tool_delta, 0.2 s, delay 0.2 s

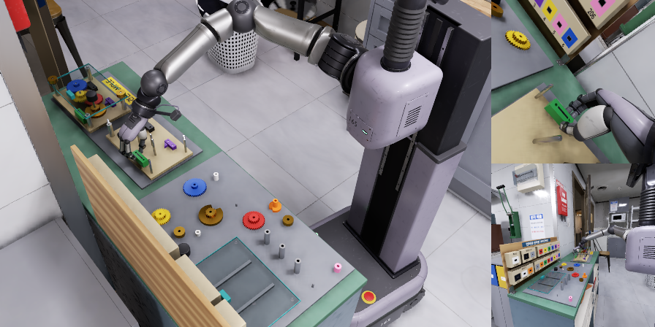R -299 1002 964, -1 100 0, -72 0 -69, 13, tips 13 27 104, 20 53 105, 5 53 105, -8 36 47. Base. Camera 1054, 0 74 68, 100 0 0

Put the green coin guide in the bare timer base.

R500500510500500500487t501514495i499494498m500494498r500500500 B500500500
